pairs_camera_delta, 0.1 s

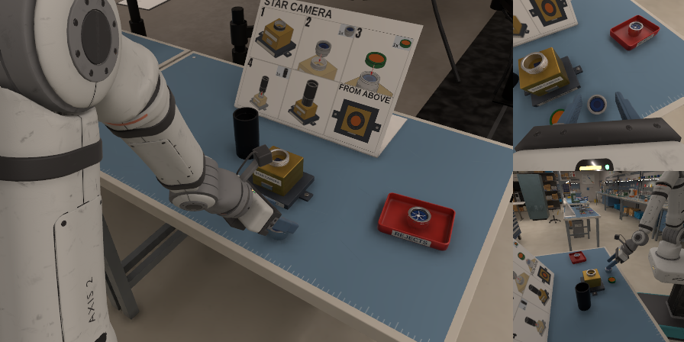R 43 82 805, 60 29 74, 55 53 -65, 62. Camera 1499, -4 -76 -64

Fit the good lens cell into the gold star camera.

position x=-1 y=+3 z=+5
